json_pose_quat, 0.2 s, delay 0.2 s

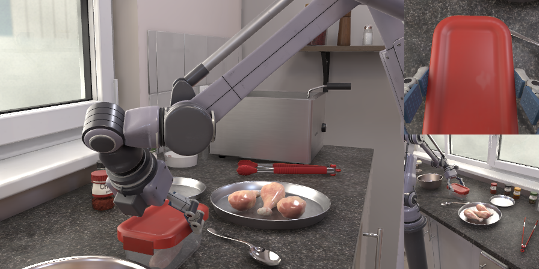R 367 176 61, 22 -62 -75, -94 -33 0, 97. Camera -120 618 328, 67 -72 -18, -73 -68 0
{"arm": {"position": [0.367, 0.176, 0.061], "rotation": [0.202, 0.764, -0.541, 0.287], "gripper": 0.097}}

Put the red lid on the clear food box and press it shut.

{"arm": {"position": [0.368, 0.176, 0.051], "rotation": [0.209, 0.761, -0.538, 0.295], "gripper": 0.087}}
